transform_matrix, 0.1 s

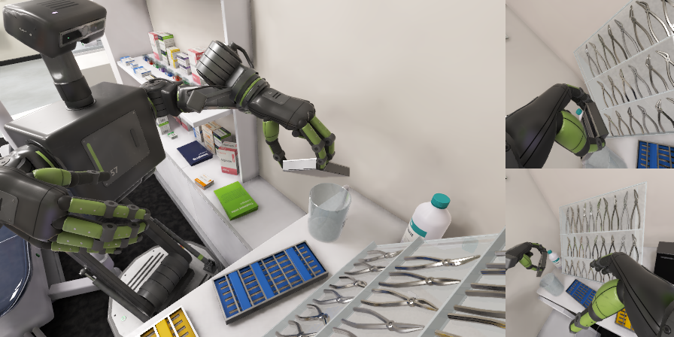R 385 -208 340, 24 79 -56, 95 -32 -5, 96, tips 15 -12 123, 21 106 124, 4 106 125, -13 107 122, -28 104 102. L 579 14 300, 37 -1 -93, -93 8 -36, 60, tips 15 -9 124, 23 -84 125, 6 -84 125, -10 -43 56, -22 -42 51. Camera 684 -363 593, -38 69 -62, 90 44 -6
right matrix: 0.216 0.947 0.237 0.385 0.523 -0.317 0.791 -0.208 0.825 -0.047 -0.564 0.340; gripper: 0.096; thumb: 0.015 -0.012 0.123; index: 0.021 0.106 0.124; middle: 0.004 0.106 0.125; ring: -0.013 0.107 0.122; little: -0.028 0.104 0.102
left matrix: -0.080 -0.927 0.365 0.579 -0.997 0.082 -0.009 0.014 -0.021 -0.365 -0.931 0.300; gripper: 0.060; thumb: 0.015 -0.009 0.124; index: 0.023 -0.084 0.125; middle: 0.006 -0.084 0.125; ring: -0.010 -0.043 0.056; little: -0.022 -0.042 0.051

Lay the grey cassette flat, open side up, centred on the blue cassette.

right matrix: 0.215 0.947 0.238 0.384 0.523 -0.317 0.791 -0.208 0.825 -0.045 -0.564 0.340
left matrix: -0.183 -0.912 0.367 0.565 -0.970 0.228 0.082 -0.011 -0.158 -0.341 -0.927 0.288; gripper: 0.045; thumb: 0.019 -0.054 0.112; index: 0.022 -0.060 0.122; middle: 0.006 -0.061 0.119; ring: -0.011 -0.043 0.056; little: -0.021 -0.042 0.051
